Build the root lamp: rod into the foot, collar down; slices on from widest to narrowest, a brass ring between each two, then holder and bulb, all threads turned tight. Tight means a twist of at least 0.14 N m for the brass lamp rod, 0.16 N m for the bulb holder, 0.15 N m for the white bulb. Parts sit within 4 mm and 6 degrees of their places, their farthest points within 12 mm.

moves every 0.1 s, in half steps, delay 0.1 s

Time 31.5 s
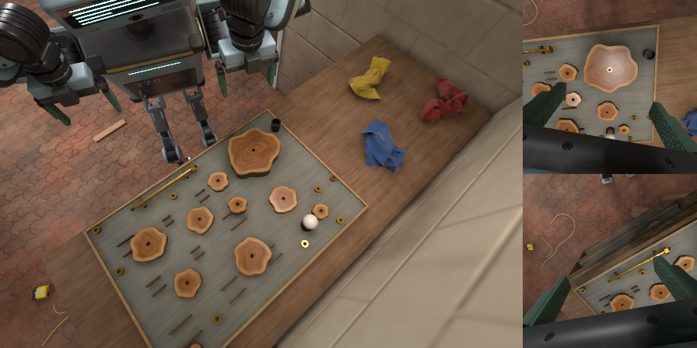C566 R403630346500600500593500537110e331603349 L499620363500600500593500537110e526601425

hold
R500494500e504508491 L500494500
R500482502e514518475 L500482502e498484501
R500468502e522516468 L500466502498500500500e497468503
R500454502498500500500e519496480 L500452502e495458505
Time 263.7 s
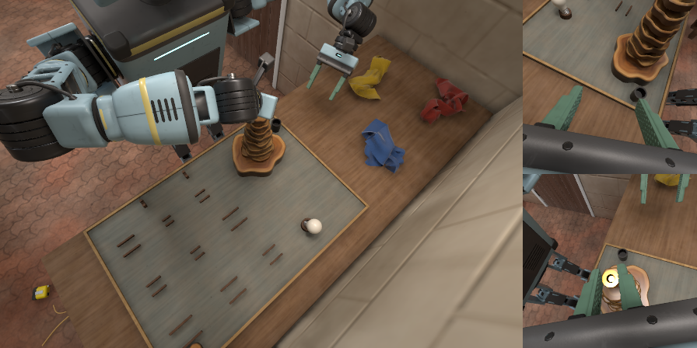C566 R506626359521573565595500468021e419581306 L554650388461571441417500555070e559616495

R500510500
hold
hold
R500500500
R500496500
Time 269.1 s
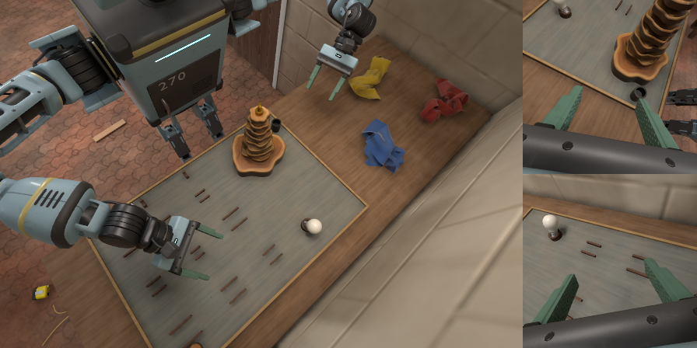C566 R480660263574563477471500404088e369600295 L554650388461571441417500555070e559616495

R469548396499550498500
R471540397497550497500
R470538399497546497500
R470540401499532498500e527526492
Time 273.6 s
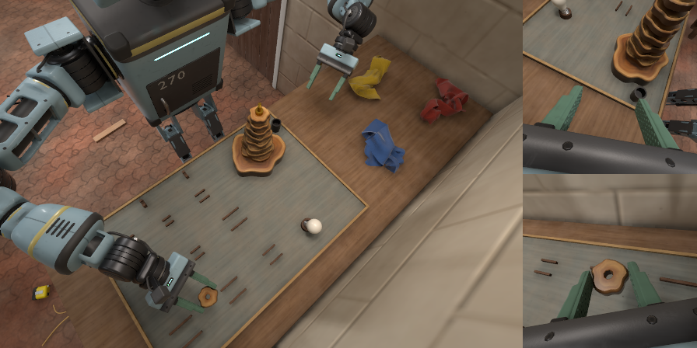C566 R478668246573560467460499408046e371611293 L554650388461571441417500555070e559615496

R524456598502472500500
R526454599500472500500
R526454599500474500500
R526454599502474500500
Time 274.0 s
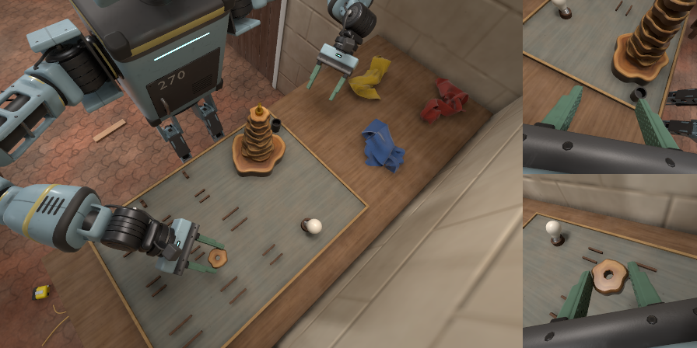C566 R484657267578561483480499402046e368607294 L554650388461571441417500555070e559615495

R524454598502472500500e508478502
R524454598500472498500
R524454598500472498500
R524454598500474500500
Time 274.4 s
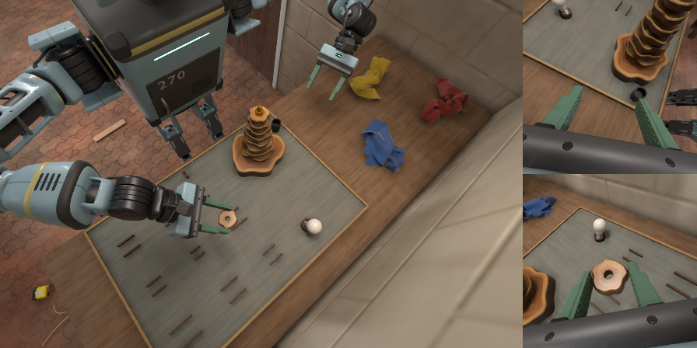C566 R490647289580560500500500400046e369603295 L554650388461571441417500555070e559615495

R524452598500474500500
R525454596500472500500
R525454596502472500500e535474500
R523454596502474500500
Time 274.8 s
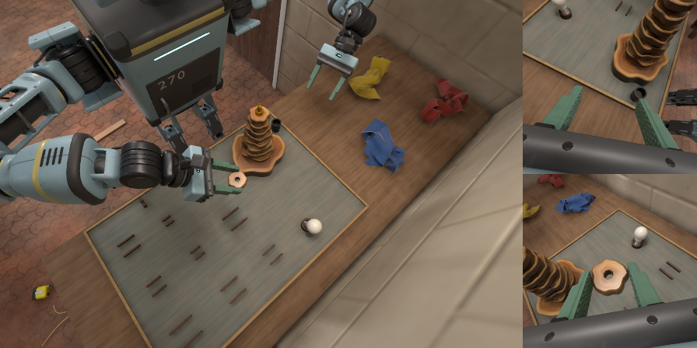C566 R495637311578560516520499402046e375599294 L554650388461571441417500555070e559615495

R522454598500474500500
R522456598500472500500
R525456596500474500500
R525460596500474500500
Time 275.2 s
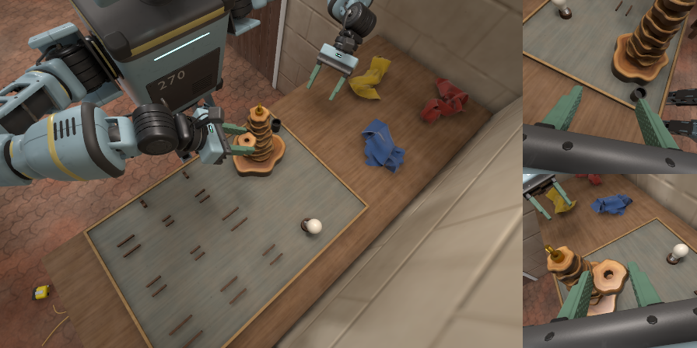C566 R500627332573561532540500408046e385593295 L554650388461571441417500555070e559615495

R521470593500480498500e555472513
R520486583500490498500e545464517
R515500561e537468519
R508516535
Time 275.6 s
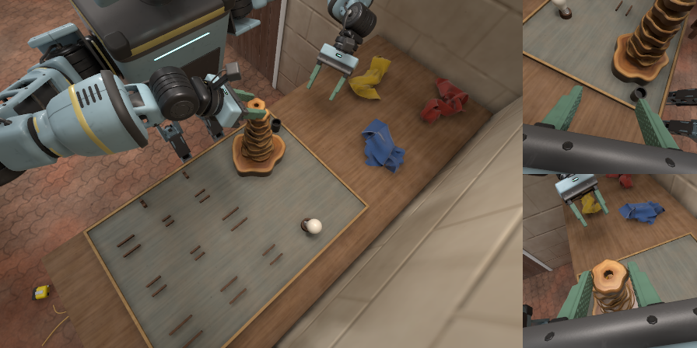C566 R505620352568561541552499415046e397587297 L554650388461571441417500555070e559615496

R503520513
hold
R500504500
hold
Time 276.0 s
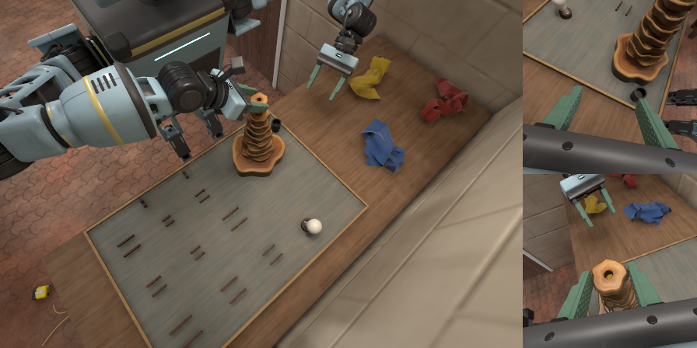C566 R506623357568560542553500415046e400585299 L554650388461571441417500555070e559615496

hold
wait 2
R501500502
R503502503
R502506500
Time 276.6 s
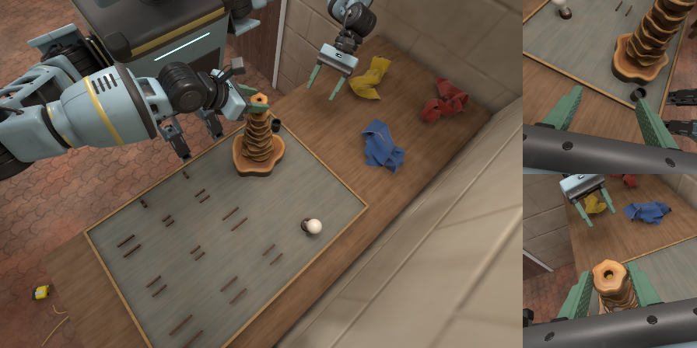C566 R506623357568560542553500415046e401585299 L554650388461571441417500555070e559615496

R500512500
R500510500
R500506500
hold
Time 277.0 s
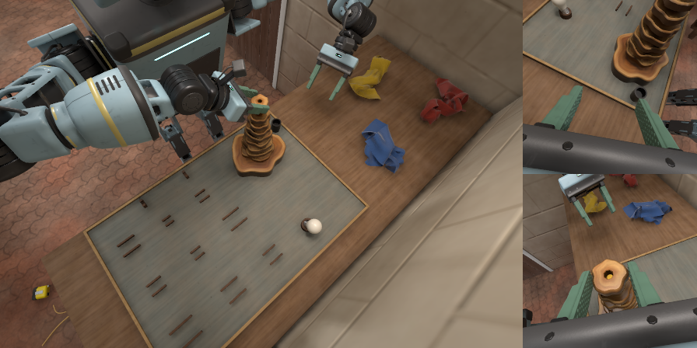C566 R507625358568560542553499415046e401585299 L554650388461571441417500555070e559615496

hold
hold
R500502500
R500504500
R500512500
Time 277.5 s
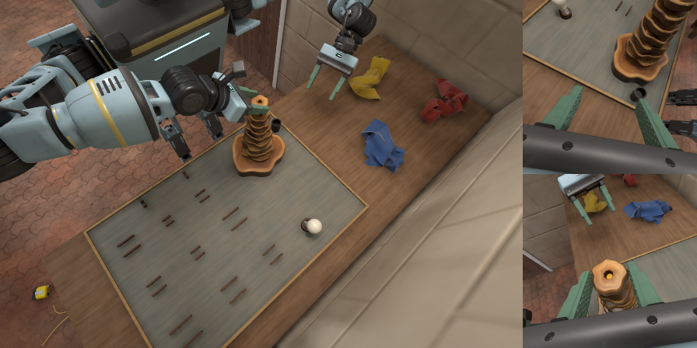C566 R507626358568560542553500415046e401585299 L554650388461571441417500555070e559615496

R500516500
R500510500
hold
hold
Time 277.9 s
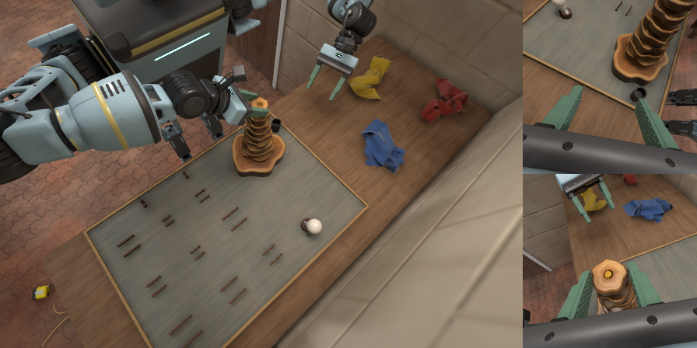C566 R507628358568560542553500415046e401586298 L554650388461571441417500555070e559615496

R500504500
R500506500
hold
hold
hold
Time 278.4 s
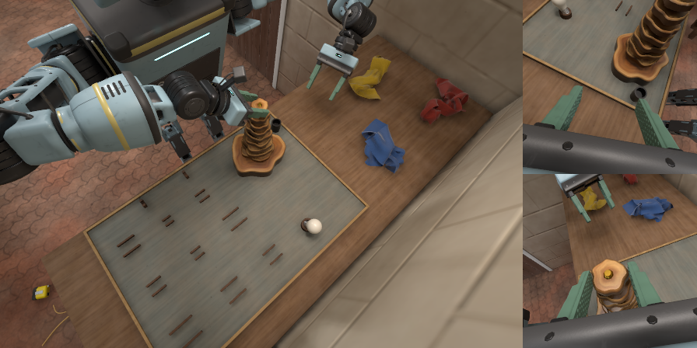C566 R507629358568560542553500415046e402586298 L554650388461571441417500555070e559615496

R500508500
R500514500
R500510500
hold
hold
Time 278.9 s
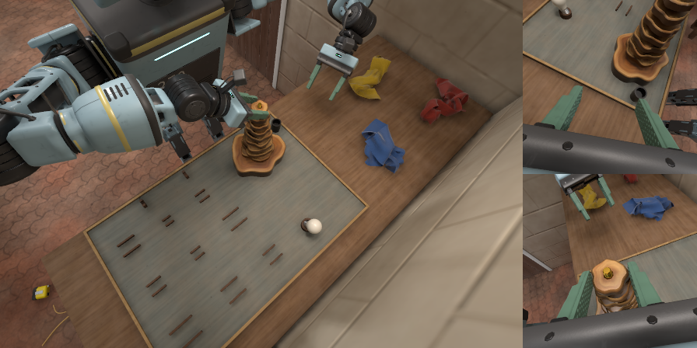C566 R507631358568560542553500415046e402587298 L554650388461571441417500555070e559615496

R500500500500500500515 L490510479500498500496
L480520461502492499500
L480524464509474496500
L485518478514456495500
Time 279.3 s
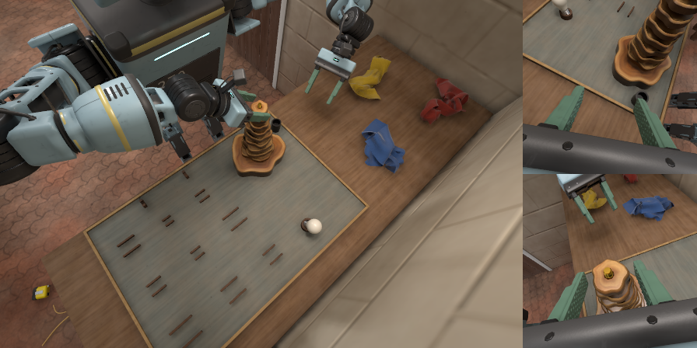C566 R507631358568560542553500415061e402587298 L552652384463571441415500553066e560615492

R492494498 L487512485514448495500
R480482489 L487514487514446495500
R472476481 L484516488515444497500
R464482471500502502500 L484516490516442500500
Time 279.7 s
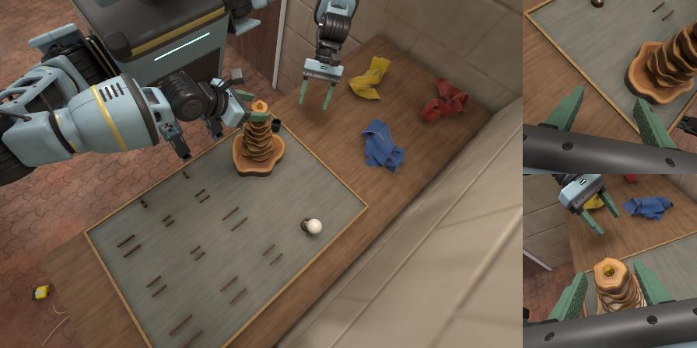C566 R505629357568560542553499415061e399587298 L548656380488579440402500519066e562613489

R456492461499502504500 L483518492518442500500
R450500451499502506500e436518491 L482518496518440502500
R446520440497504505500 L478522497519432506500e522496413
R444538432497504505500 L475524500520424511500e518504395
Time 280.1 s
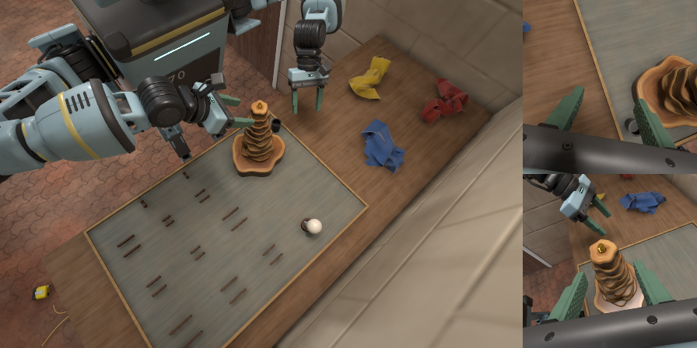C566 R495627348567562540551500414061e387590296 L544660378512586451403500476066e565607477

R441552427496504507500 L470528505521418515500
R440548424496504507500 L470524507519414517500
R438550424496504507500 L466526513516412520500
R440550424497504505500 L466528515513410524500e497500436
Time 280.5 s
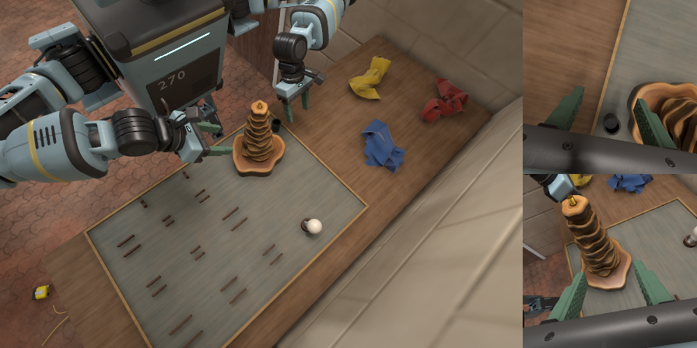C566 R482636333566566536548500413061e371600295 L538665379525594477434500425066e568607455

R445546430497504505500e439532515 L465528517511410525500e498506456
R449544435496504507500e449524515 L465526519506410526500e499514477
R459534447e462520514 L467524517500412527500e502516500
R468528462499502504500 L468524515496420526500e504518517
